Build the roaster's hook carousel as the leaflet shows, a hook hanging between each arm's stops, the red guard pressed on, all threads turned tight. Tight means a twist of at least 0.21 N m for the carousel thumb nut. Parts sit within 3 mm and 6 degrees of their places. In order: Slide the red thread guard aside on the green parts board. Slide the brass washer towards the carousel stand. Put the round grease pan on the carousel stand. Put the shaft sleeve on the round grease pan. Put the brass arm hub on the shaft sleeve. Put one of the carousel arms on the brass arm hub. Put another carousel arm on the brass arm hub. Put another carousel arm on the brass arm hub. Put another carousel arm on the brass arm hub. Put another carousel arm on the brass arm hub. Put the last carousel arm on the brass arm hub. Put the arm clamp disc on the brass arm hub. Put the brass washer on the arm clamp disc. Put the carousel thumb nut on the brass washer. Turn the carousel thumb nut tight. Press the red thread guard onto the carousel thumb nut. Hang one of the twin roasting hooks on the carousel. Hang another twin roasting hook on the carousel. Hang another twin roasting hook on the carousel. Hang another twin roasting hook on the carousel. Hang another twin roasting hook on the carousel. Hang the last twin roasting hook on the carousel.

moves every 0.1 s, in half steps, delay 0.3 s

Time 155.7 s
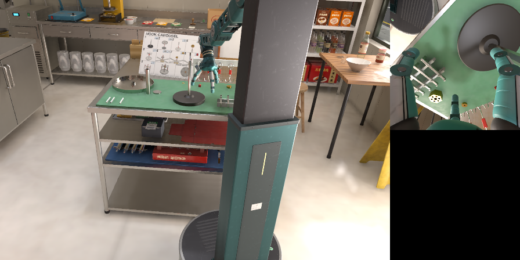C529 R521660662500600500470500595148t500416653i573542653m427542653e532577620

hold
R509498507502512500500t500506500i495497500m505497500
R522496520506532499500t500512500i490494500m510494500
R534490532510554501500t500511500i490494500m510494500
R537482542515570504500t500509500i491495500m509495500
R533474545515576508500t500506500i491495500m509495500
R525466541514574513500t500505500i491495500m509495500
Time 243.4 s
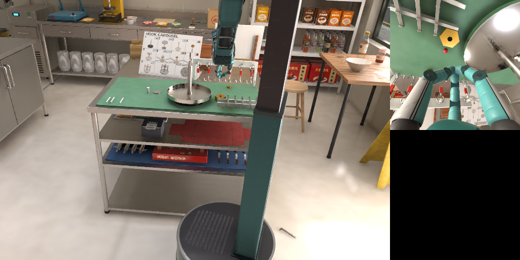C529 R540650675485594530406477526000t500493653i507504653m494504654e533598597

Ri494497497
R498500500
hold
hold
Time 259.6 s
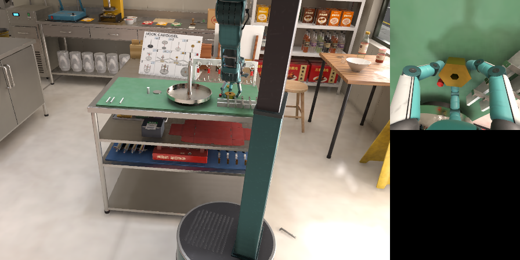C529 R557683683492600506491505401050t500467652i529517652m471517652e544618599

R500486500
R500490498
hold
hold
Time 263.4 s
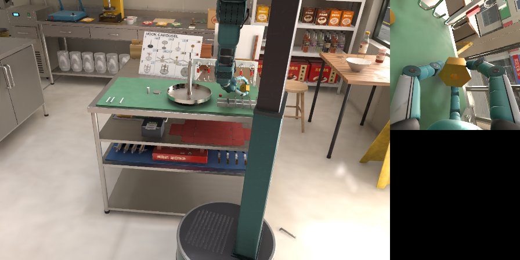C529 R579677696584535542555449434050t500467652i529517652m471517652e536617602

Ri469483484
R500498498i469484484
R500504498i469484484
R500508500i468484484
R500510500502500498500i468484484
R498512500t500519492i475487489m525486488
Rt500507498i491495497m509495497
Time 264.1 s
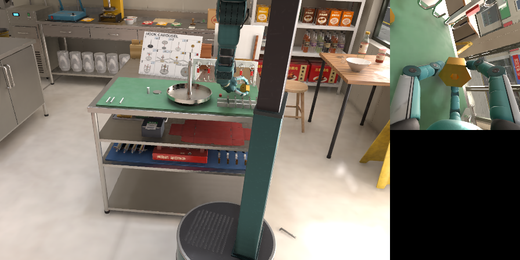C529 R579677696584535542555449434050t500467652i529517652m471517652e536617602

Rt500499500i501500500m499500500
Rt500499500
Rt500499500i501501500m499501500
Rt500499500i501501500
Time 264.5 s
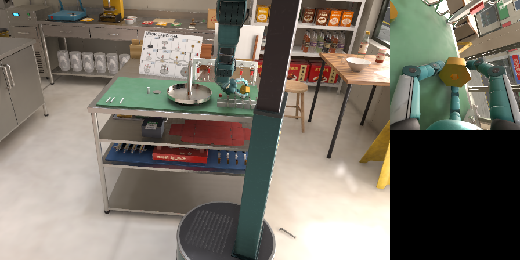C529 R579679696584534542554448433050t500467652i529517652m471517652e536615605

Rt500498500i502501500m499501500
Rt500495500i503502500m497502500
Ri503502500
hold
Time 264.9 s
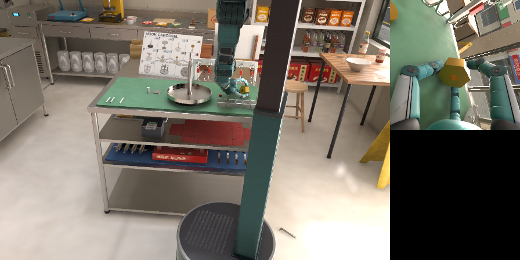C529 R579679696584534542554449433056t500464652i531518652m468519653e536615605

hold
R491500495
R483498490t500501500
R479494488
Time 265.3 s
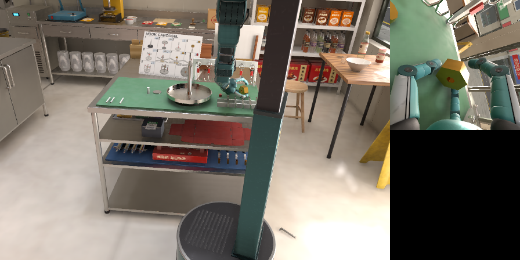C529 R579679696584534542554449433063t500459652i534520652m465520653e536615605

R479490490
R481482488
R481476490
R487484493
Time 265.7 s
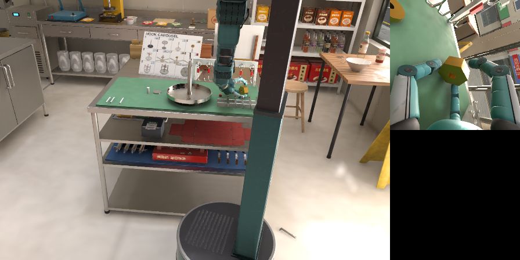C529 R577679695584534542554449434064t500460652i534520652m465520653e535617601

hold
R500500500500500500500
hold
hold
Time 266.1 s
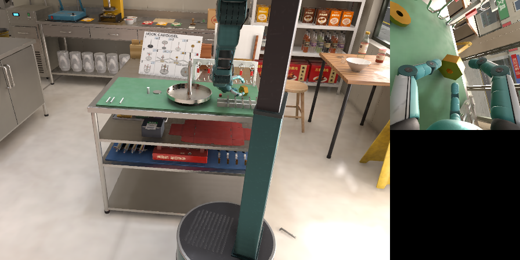C529 R572675693584534542554449434064t500460652i534520652m465520653e533621596

R507496509500514518500t500503500i498499500m503498500
R510492517499526540500t500505500i496498500m505497500
R513488523494534557500t500505500
R513488523492538567500t500504500i496498500m504498500
R515480522492536575500t500506499i493496499m508495498
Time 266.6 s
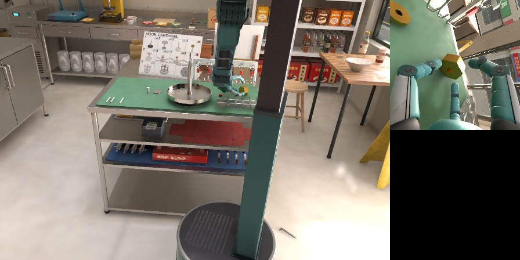C529 R572675693584536541554449433063t500460652i534520652m465520653e534620598

R514476519493532579500t500501500i499499500m501499500
R514472515497526577500
R513472509498520571500
R511486505500512550500
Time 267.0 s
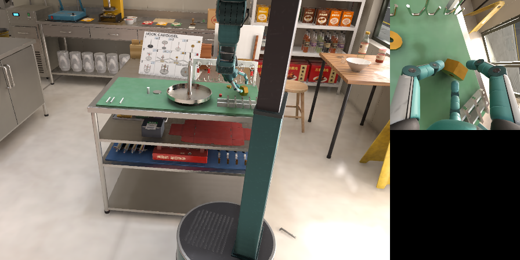C529 R575673698563576516552474419049t500467652i529517652m472516652e540611610

R506504503501506528500
R500520500
R500526500500502502500t500503500i498499500m503498500
R498526496i497498500m504498499
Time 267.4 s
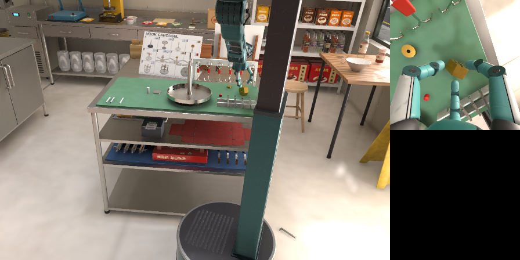C529 R577669700520598508546497411050t500467652i529517652m471517653e553601618

R497518494502500498500t500511497i487492496m514492495
R493510493505500491500t500502500i498499500m501499500
R487502493508500485500t500506498i493496498m507496498
R479500490510500481500t500496502i503502502m495503503
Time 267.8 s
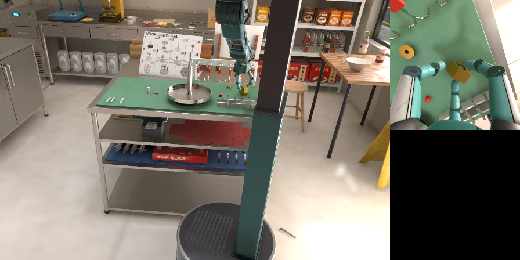C529 R577674699516598507545500411046t500469652i528516652m473515652e555598619

R477500489511500477500t500497501
R481500490511500477500m495503502
R483500490511500477500m498501500
R487502491511500477500i501500500
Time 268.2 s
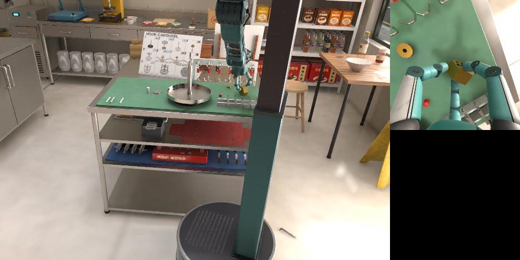C529 R575675698525596513545500411034t500475651i523513651m479512651e550607613

R489504493511500475500
R487504493513500474500i499500500
R483506494513500476500
R485508492512500479500
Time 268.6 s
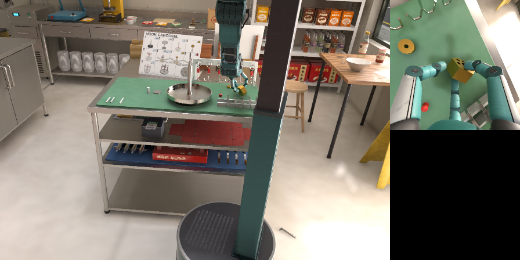C529 R571675696541589521545500411042t500471652i526515653m475514653e543615604

R487508493510500479500
R487510493508500481500
R487512493508500485500
R489512493507500487500m502499499
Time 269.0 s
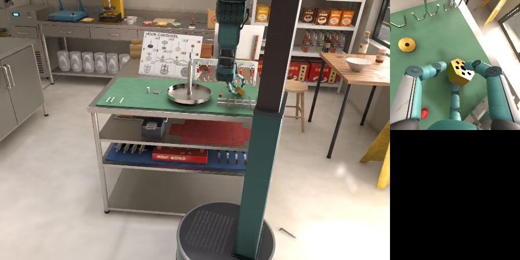C529 R568676695556578528545500411043t500471652i526515653m474515653e538619598

R487510493507500487500m503498499
R485506494
R483502492
R485500490m504498498
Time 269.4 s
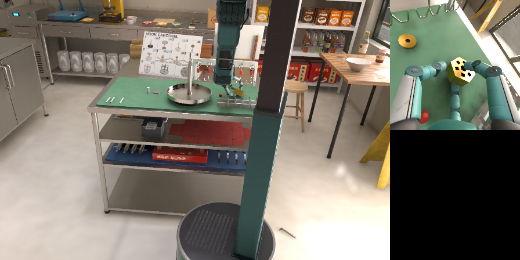C529 R566678694564569532545500410043t500471652i526515653m473516653e534621596

R485498492
R487486493
R489476495m501500500
R493468495m499501501
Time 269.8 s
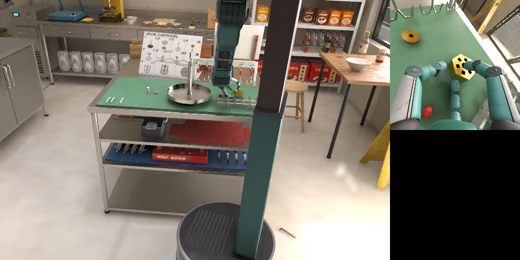C529 R563679692567566534545500410043t500471652i526515653m473515653e533622594

R496466496
R498478498
hold
R500498500
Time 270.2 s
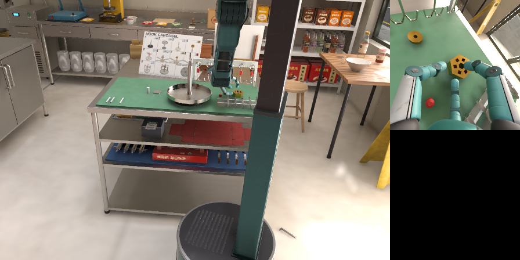C529 R561674691567566534545500411041t500471652i526515653m476514652e532623591

hold
R500500500500502502500
R508498503496512519500
R521494508490526539500t500497500i502501499m497502500
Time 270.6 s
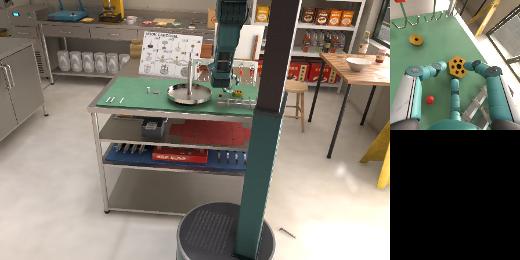C529 R560672691567566534545500411041t500471652i526515653m475514652e532623590

R535492510487540560500t500491500i507504499m492504500
R543496507483546576500t500498500i502501500m498501500
R541494505483542580500t500495500i505503500m495503500
R534494500486536574500t500493500i507504500m493504500
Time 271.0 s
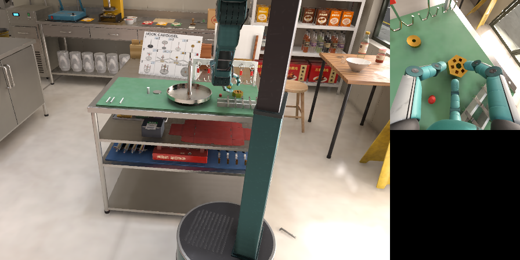C529 R562671691560576525536503407043t500470652i526515653m475515652e533621595

R520508498492524551500
R508520497495514527500
R500516498499506510500
R498506500
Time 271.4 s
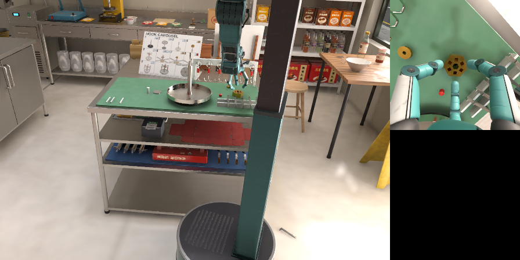C529 R569671692513599502503502400058t500463652i532519652m468519652e546611608

hold
R502500500
hold
hold
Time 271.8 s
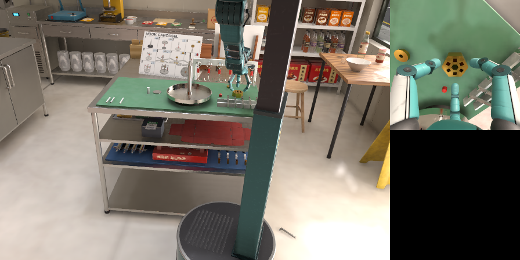C529 R570674691500600500496500400067t500458652i536521652m464521652e550608611

R500512500
R500524500498500502500
R500526500
R502524500
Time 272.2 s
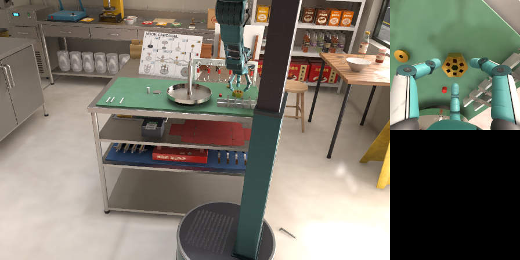C529 R570674691501600500496500400067t500458652i536521652m464521652e550608611

R500524498
R500520500
R500510500
hold
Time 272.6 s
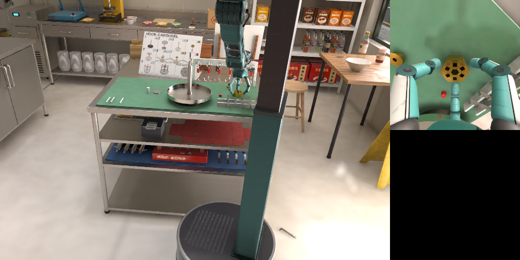C529 R570680691500600499496499400067t500458652i536521652m464521652e551607612

hold
R500500500t500503500i498499500m502499500
Rt500505500i496498500m504498500
Rt500505500
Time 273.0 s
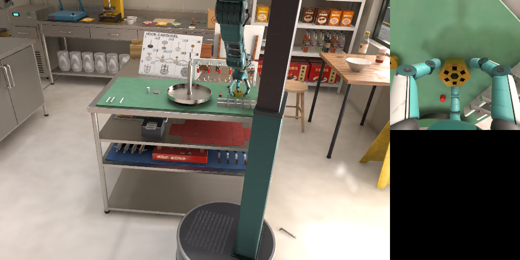C529 R570682691500600500496500400067t500458652i536521652m464521652e551606613

Rt500505500i496498500m504498500
Rt500505500i496498500m504498500
Rt500505500i496498500m504498500
Rt500499500i496498500m500500501
Ri496498500m499500500
